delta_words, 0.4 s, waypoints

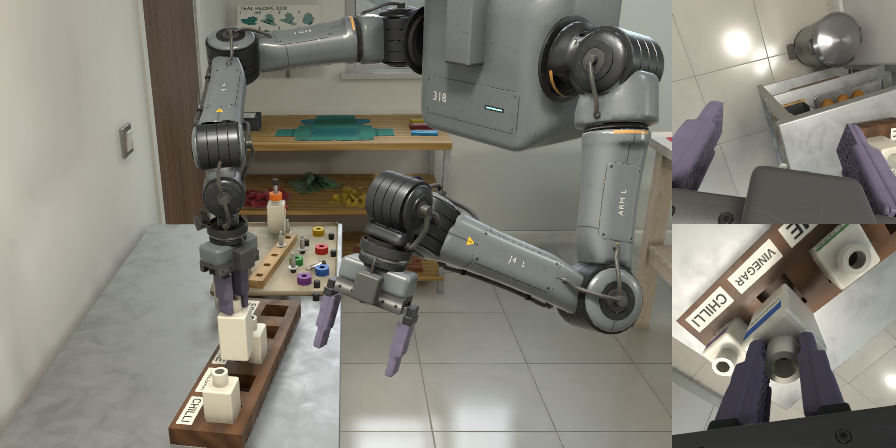R -187 579 1106, 1 100 0, 63 -1 78, 25. L 23 498 809, -27 94 -20, -89 -16 42, 94. Camera 1640, 0 36 93, 100 1 0

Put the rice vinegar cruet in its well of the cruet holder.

R down 47 near 1 cw 3 close 25 L right 0 tipaway 0
